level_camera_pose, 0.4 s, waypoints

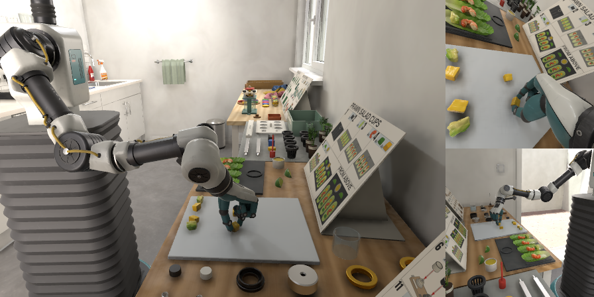R 22 405 615, 0 100 0, 78 0 63, 7, tips 15 31 124, 16 61 126, 6 44 69, -10 40 61, -21 40 56. Base. Camera 434, -1 32 95, 100 2 0
R506601404500600500578500563007t500500500i500500500m500500500r500500500l500500500 B500500500

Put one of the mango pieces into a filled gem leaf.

R506600404500600500578500563000t501511497i501489496m500500495r500501496l500500497
